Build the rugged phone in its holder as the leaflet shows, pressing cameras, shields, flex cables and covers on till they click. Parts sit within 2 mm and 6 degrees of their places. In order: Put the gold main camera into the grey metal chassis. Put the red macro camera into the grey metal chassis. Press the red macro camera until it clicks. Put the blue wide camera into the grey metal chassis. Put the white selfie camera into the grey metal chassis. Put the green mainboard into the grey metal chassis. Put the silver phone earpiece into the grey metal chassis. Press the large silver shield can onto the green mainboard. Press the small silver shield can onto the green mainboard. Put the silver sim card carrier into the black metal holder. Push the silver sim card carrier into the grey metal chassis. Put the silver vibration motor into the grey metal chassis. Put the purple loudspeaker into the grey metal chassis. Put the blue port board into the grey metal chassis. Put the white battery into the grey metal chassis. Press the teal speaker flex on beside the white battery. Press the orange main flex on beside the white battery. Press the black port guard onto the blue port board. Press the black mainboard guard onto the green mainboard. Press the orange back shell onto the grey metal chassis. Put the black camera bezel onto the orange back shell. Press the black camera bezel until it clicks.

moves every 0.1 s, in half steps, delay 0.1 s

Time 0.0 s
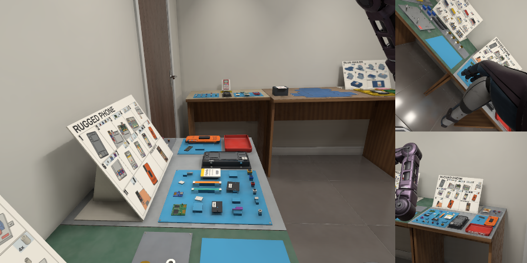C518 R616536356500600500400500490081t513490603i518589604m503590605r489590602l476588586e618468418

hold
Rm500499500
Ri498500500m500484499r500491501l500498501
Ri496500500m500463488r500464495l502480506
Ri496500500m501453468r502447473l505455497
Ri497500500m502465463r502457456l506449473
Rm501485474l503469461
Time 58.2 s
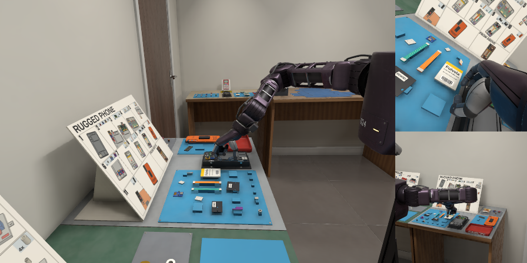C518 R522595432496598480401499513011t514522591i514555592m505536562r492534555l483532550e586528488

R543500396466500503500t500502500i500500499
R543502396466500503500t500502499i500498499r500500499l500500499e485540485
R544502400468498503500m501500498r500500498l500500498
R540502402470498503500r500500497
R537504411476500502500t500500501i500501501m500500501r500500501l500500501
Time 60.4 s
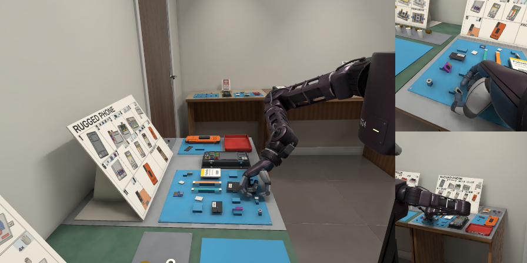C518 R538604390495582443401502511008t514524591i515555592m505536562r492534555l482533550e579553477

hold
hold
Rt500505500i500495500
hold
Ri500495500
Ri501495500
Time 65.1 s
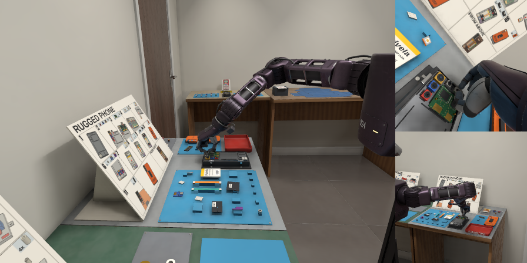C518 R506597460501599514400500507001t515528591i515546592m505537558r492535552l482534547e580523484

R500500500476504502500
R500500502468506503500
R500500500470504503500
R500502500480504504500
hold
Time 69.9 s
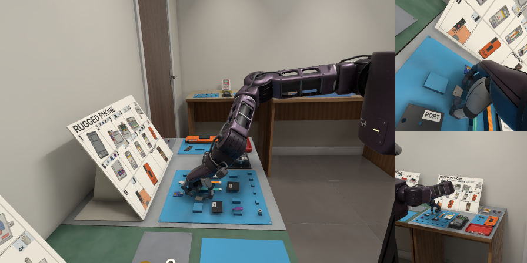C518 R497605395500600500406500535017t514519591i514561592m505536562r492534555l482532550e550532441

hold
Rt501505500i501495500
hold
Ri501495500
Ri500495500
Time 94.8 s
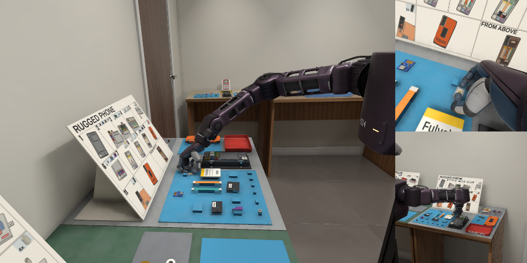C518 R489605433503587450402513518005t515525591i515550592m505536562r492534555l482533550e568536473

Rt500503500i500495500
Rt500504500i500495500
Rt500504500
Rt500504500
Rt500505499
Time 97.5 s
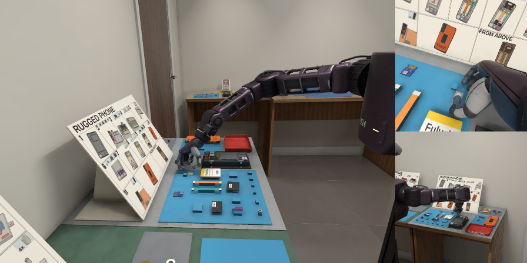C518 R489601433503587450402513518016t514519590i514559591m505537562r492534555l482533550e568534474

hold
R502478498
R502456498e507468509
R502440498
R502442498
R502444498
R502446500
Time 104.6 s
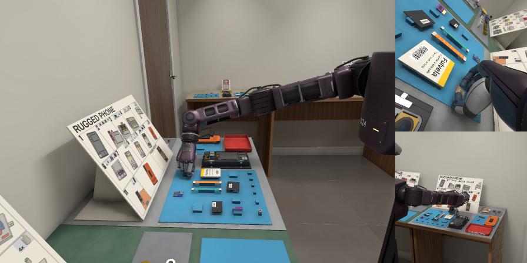C518 R491606432499600500480500402005t515526590i515550591m506537556r492534550l482533546e556546451

R502494500
R502484500
R504468498t500504498i501495498m500501499r499501499
R512456501500498498500e513472537
R528448504500498496500
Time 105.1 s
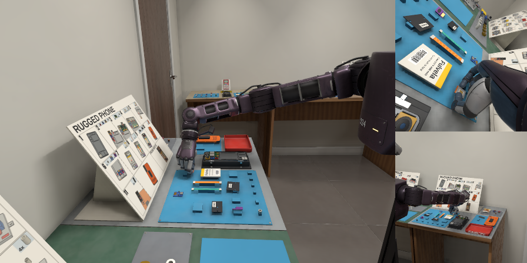C518 R491602433500600501480501402005t515526590i515550592m506537554r492535548l482534544e557545453

R553456512498498494500
R580470517497496492500
R600484524497494490500
R610494525497492490500e573490584
R612498525499492488500
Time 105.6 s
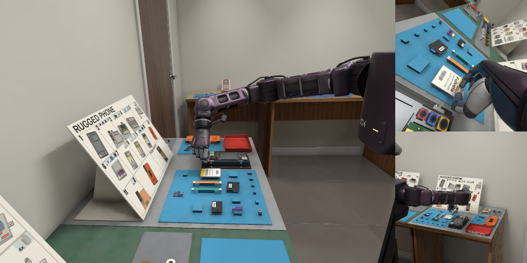C518 R507595436505600500484500401006t515525590i515550592m506538554r491535548l482534544e568540472

R612500525499494488500
R610500523499494488500
R606500523497494488500
R598500522497494490500
R586502519499494492500
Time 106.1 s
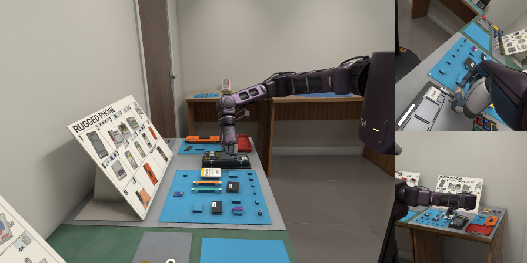C518 R533595442513599499489500401006t515525590i515550592m506538554r491535548l482534544e586538487

R569508514499496494500e552494526
R551516510499498494500e533496515
R531518505
R514512503
hold
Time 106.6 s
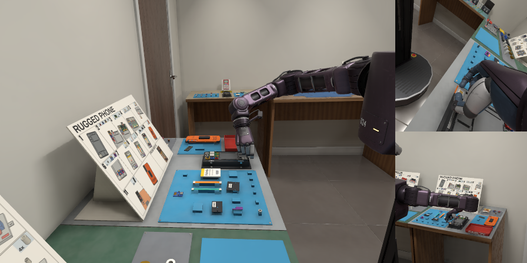C518 R547598445517599499491500400006t515525590i515550592m506538554r491535548l482534544e597537492

hold
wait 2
R498502498501500492500
R498504496501502486500
R498506496501502488500
R500506498499502494500
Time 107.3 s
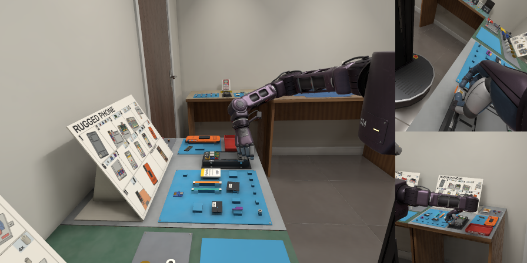C518 R547598445521598499491501400006t515525590i515550592m506538554r491535548l482534544e596538492

hold
R500504498
hold
hold
hold
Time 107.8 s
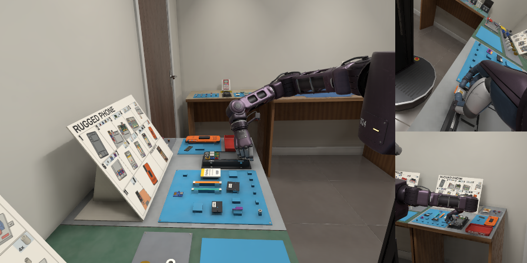C518 R547600445524597498490501401006t515525590i515550592m506538554r491535548l482534544e595539491

R498498500
R496498500
R494500499
R494500499
R494500499
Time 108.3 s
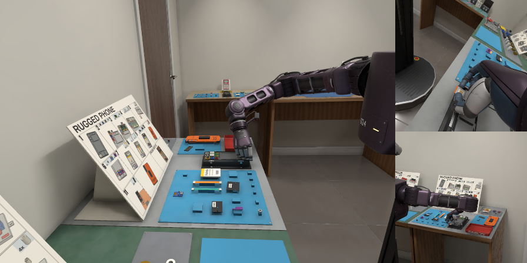C518 R546600445524597498490501401006t515525590i515550592m506538554r491535548l482534544e594539491

R494500499
hold
hold
hold
Rt499502499i500497499
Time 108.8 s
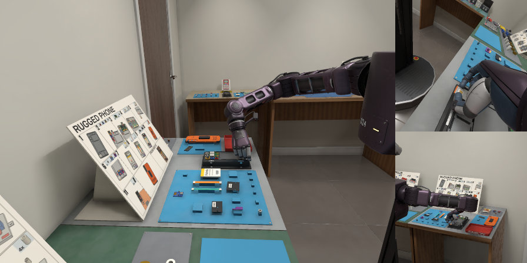C518 R545600445524597498490501401006t515525590i515550592m506538554r491535548l482534544e593539490

Rt499500500i500499500
Rt500498500i500502500
Rt500495500i500505500
hold
hold
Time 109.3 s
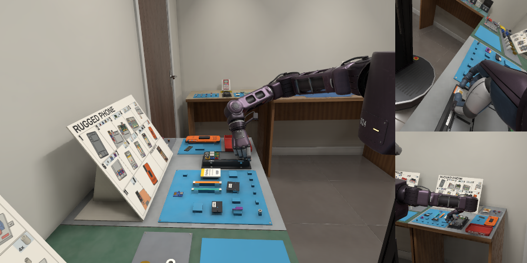C518 R545600445524597498490501401008t515524590i515552592m506538554r491535548l482534544e593539490

Rt499498500
Rt499498500
R504498498
R510498497
R514498497501500508500t500500501i500501500
R516500497502498520500t500502501i499502500m500499504r500500502l500499502
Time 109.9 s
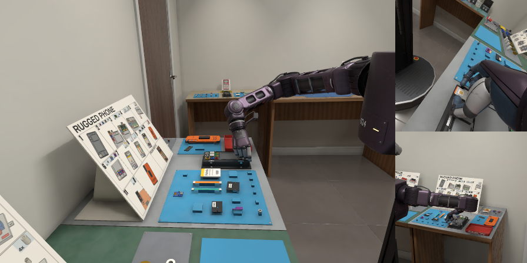C518 R545600445524597498490501401014t514519590i515555592m506538554r491535548l482534544e594539491

R518500498503498532500t500503500m500500505r500500503l501498503
R518500498503498536500m500500505r500499503l500499504
R515500493501498530500m500500505r500500502
R507500485r500500502l500500502
R500500482
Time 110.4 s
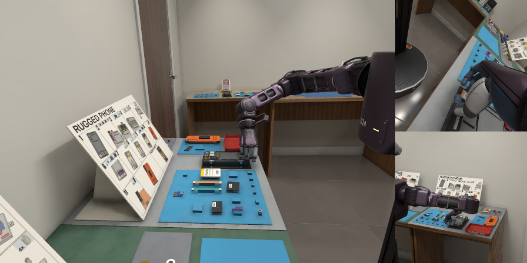C518 R548600445502600500491501400012t514522590i514557592m506537560r491535552l482533548e604537494

R498500478500500500500r500500502l501500501
R495500482l501500501
R491500491
R486500497r500499501l500500501
R486500499
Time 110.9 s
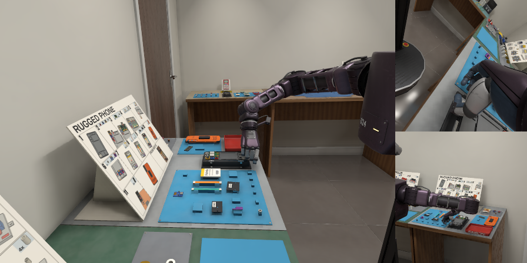C518 R547600441500600500491500400012t514522590i514557592m506537562r491535554l482532549e603538494

R486498499
R486500499r500500501
R488500499t498500501
R494500499
hold
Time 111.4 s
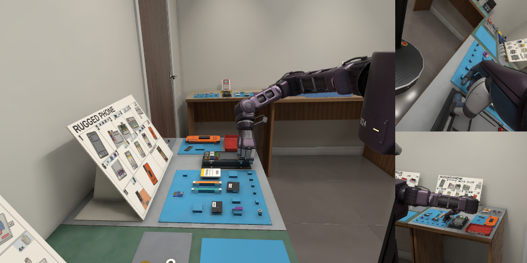C518 R544600442500600500491500400012t515523590i514557592m506537562r491534555l482532550e600538493

R504500498
R508502497t499499500
hold
R504500498
hold
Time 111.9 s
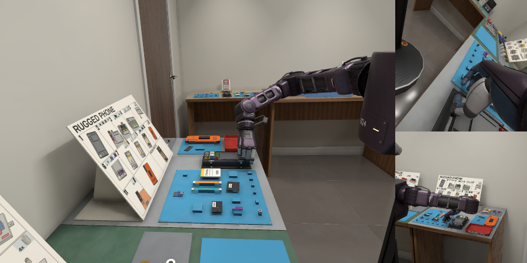C518 R545600442500600500491500400012t514522591i514557592m506537562r491534556l482532550e601538493

hold
R499486494t501502499i501498499e498486502
R499476486m500500499r500500498l500501498e494486501
R497474464i500498499m499500500r500499500l500501500e486488497
R495484440t500501500m500500499r500500499l501500499e473500490
R491492418t500501500i500499500m500500498r500500498l501500499
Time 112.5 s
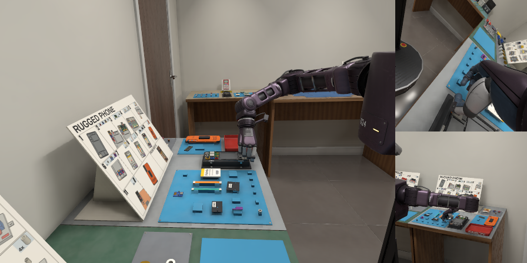C518 R545596437500600500491500400009t515524590i515555591m505537561r491534555l482533549e599536493

R488496405
R487498395t500500501i500501501m500500501r500500501l500500501
R489498391m500500503
R489500389
R488500387m500500501r500500501e425508444
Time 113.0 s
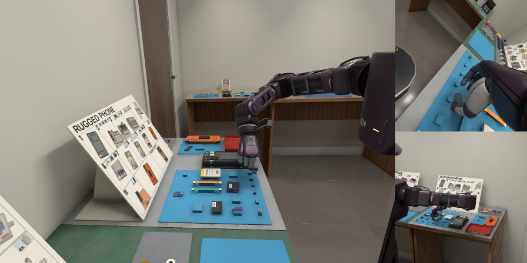C518 R541596414500600500491500400009t515524591i515555592m505537562r491534555l482533550e586539487

R489500389
R489498391
R489498395
R490500401
R491504412
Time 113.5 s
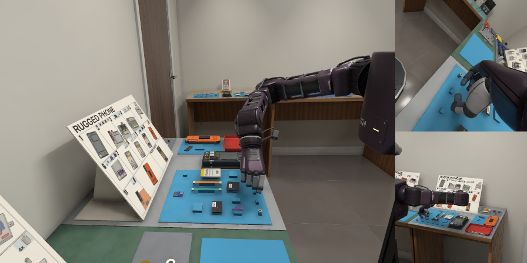C518 R538596388500600500491500400009t515524591i515555592m505537562r491534555l482533550e568542471

R494510426
R496520448e477510460
R499528468
R501522486
hold
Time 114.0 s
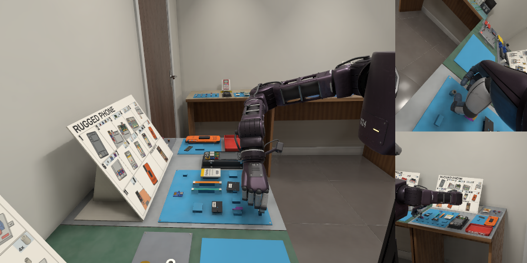C518 R536600375500600500491500400009t515524591i515555592m505537562r491534555l482533550e560544459

R500502498
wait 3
R502504500
R502508500
R502512500
R500512498500502500500
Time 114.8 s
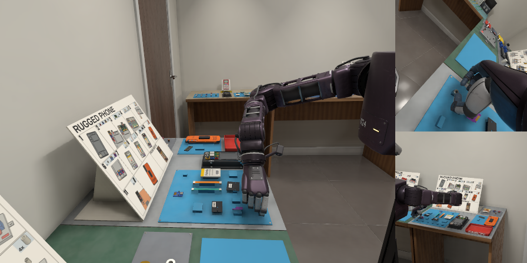C518 R536602375500600500491500400009t515524591i515555592m505537562r491534555l482533550e560546458

R500510498
R500508498
hold
hold
hold
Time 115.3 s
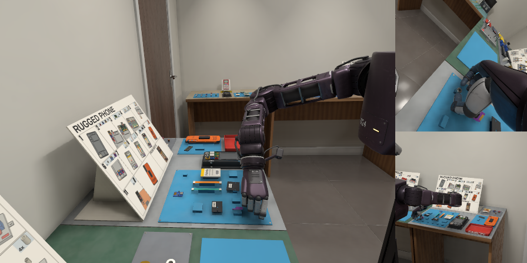C518 R536604375500600500490500400009t515524591i515555592m505537562r491534555l482533550e560547458

Rt500505500i500495500
hold
Ri501495500
Ri501495500
Ri501495500
Rt500497499i500498499
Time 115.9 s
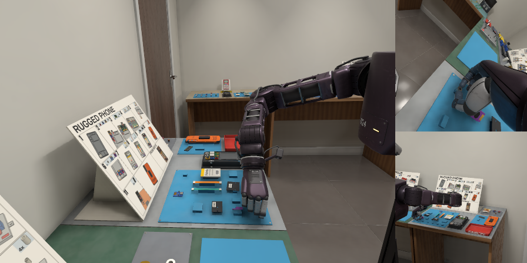C518 R536604375500600500490500400002t515529591i515550592m505537562r491534555l482533550e560547458

Rt500499498i500499498m500500499r500500499l500500499
Ri500499499m500500498r500500498
Rt500502499i500497499m500500497l500500498
Rr500500498
hold
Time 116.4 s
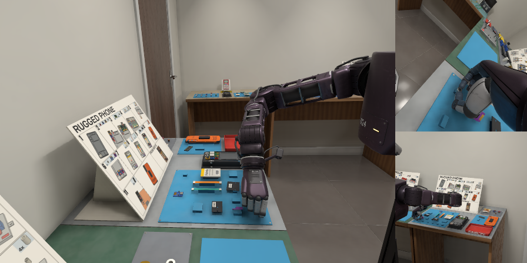C518 R536604375500600500490500400002t514527590i516547591m505537560r491534554l482533549e560547458

Rt500502500i500499500m500500499
Rr500501499
R502498498
R502496498i500498499l501500499
R502490498
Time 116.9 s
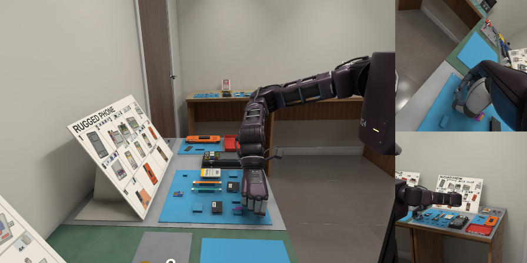C518 R536604375500600500490500400002t514528590i516547592m505537559r492534552l482533548e560547458

R502478500
R501466506
R500464528
R500468552
R501480578
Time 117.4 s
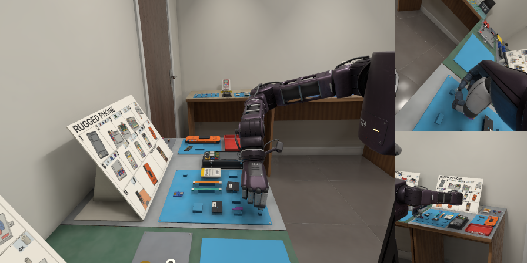C518 R536598377500600500490500400001t514528590i516546592m505537559r492535552l482533547e561544461

R500490594
R499498606
R499500612e562488567
R499500612e563484563
R498498615
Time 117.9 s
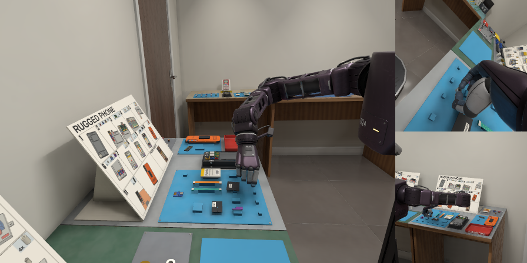C518 R536596399500600500490500400001t514528590i516546592m505537559r492535552l482533547e573541477

R497500613
R499500612
R499500606
R498500600
R500500590
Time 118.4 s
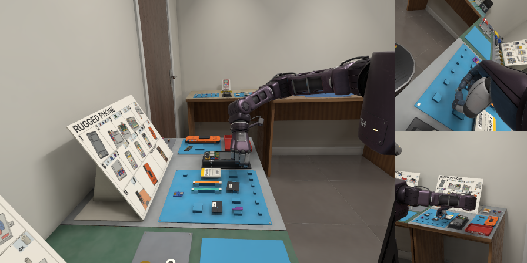C518 R536596427500600500490499400001t514528590i516546591m505537559r492535552l482533547e588539488

R501502578
R499508560e519492510
R500512542
R500510522
hold
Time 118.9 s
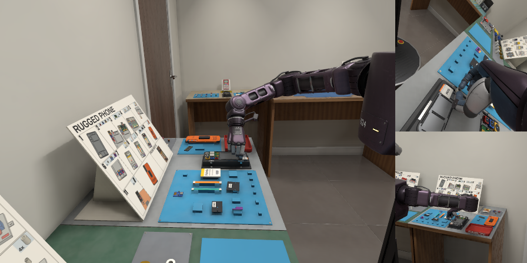C518 R536597445500600500490500400001t514528590i516546591m505537559r492535552l482533547e595538491

hold
R500500498
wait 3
R500502498
R498504498
R498504498
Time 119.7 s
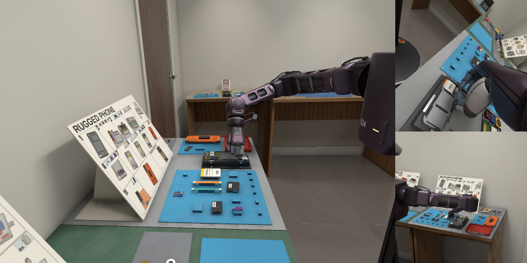C518 R536598446500600500490500400001t514528590i516546591m505537559r492535552l482533547e595538491

R500504498
R502506498
R502506498
Rt500501500i500499500
Rt500499500i500502501
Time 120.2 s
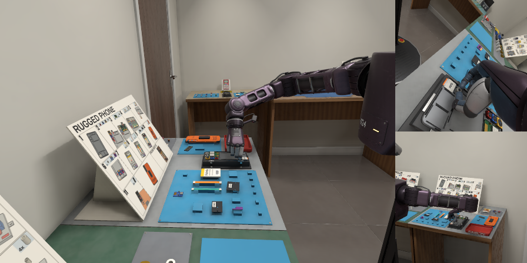C518 R535599446500600500490500400001t514527590i516546591m505537559r492535552l482533547e595539491

Rt500497500i499504501
Rt500496500i499505501
hold
Rt500500499i499505502
Rt500501500i499505502
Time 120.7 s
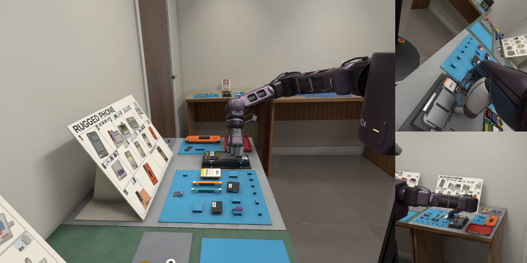C518 R535599446500600500490500400007t514523591i516548590m505537559r492535552l482533547e595539491

Rt500501500
Ri499505502
Ri499505503
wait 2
R499490492502502498500t499491501i497517502m500500502r500500501l500500501
R497480482500508498500i497520502r500500502
R493478460500518496500i498513500m500500503l500500501
R489484443498526494500t500498499i500500499r500500502l500500501
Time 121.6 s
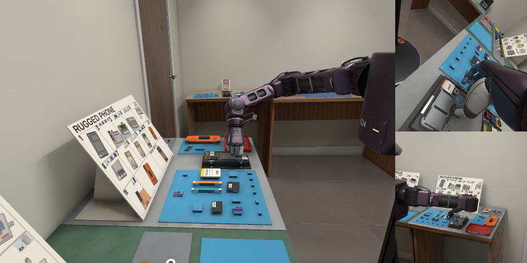C518 R535598445501600500489500401020t513518591i513564593m505537560r492535553l482533548e594538491

R488492433497532492500i501495499l500500501
R489496435495536490500i501495499l500500501
R489498441495538490500r500499501l500500501
R489498443493538493500i500499500
R492500447493538493500e483494491
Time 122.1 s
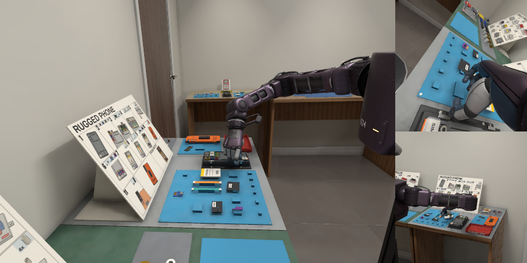C518 R532596431507600496463499407021t513516590i514563591m505537562r492534555l482533549e590538489

R492500449493540493500
R492500451493540493500
R492500453493538493500
R492498453492538495500
R494500452492538495500
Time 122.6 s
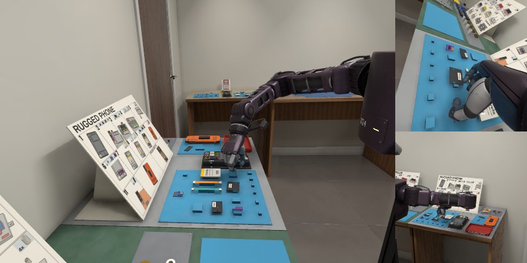C518 R530596419511599488435498424021t513516590i514563591m505537562r492534555l482533550e586537487

R494500452492538495500
R494500452490540495500
R492500453490540497500
R494500452490540497500
R492498453490538497500
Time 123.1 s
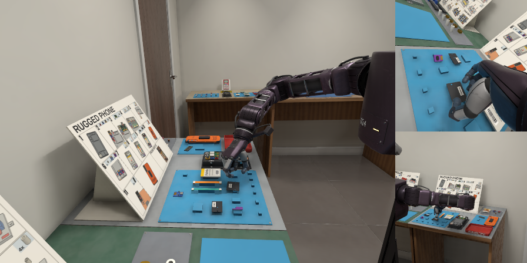C518 R528596407510597477415496448021t513516590i514563591m505537562r492534555l482533550e582542483

R494498450490538497500
R492500449490538499500
R494500446490538501500e477542462
R491502443490540501500
R491500439490540501500
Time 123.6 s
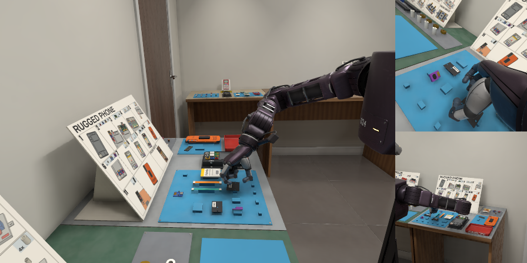C518 R525596396503594467403495478021t513516590i514563591m505537562r492534555l482533550e577552476

R491504437490538501500
R493508436490534501500
R496520448492526503500
R497526464496518502500
R498522482498510502500
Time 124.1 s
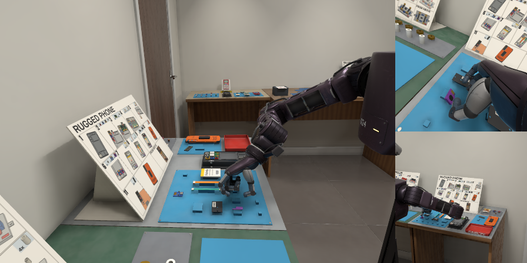C518 R523597381491591460400494507021t513516590i514563591m505537562r492534555l482533550e571564462

hold
hold
hold
R502506498
R502510498
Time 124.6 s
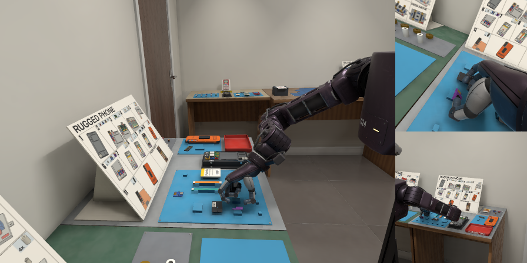C518 R522600379489591460401493512021t513516590i514563591m505537562r492534555l482533550e572567459

R502514498
R502512498
R502512498e500500500
R502512498
R500512500
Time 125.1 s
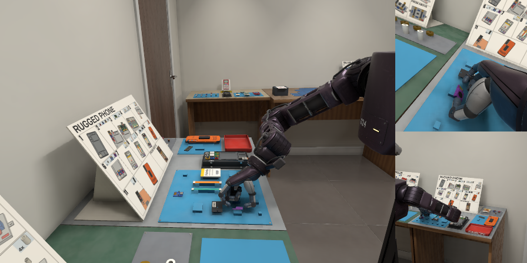C518 R523603379489591460401493512021t513516590i514563591m505537562r492534555l482533550e572568459

R500512500
R502510498502502500500
R502508498
hold
hold
